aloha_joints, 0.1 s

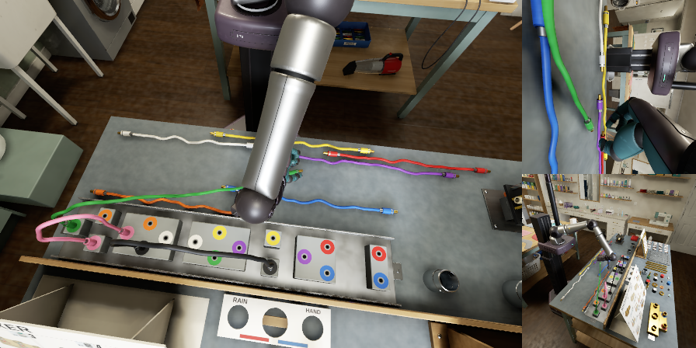R joints -24 75 -28 68 46 104 124, 457 164 914, -29 68 -67, -92 -38 0, 12, tips 15 28 125, 15 66 125, 6 44 74, -10 40 66, -21 39 60. Torso joints 804. Base. Camera 754 101 1506, -41 -5 -91, -13 99 1
[-0.411, 1.315, -0.496, 1.183, 0.811, 1.807, 2.172, 0.12, 0.015, 0.028, 0.125, 0.015, 0.066, 0.125, 0.006, 0.044, 0.074, -0.010, 0.040, 0.066, -0.021, 0.039, 0.060, 0.804, 0.000, 0.000, 0.000]

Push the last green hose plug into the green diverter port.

[-0.394, 1.377, -0.490, 1.125, 0.800, 1.835, 2.188, 0.12, 0.016, 0.028, 0.124, 0.015, 0.066, 0.125, 0.006, 0.043, 0.074, -0.010, 0.040, 0.066, -0.021, 0.039, 0.060, 0.804, 0.000, 0.000, 0.000]
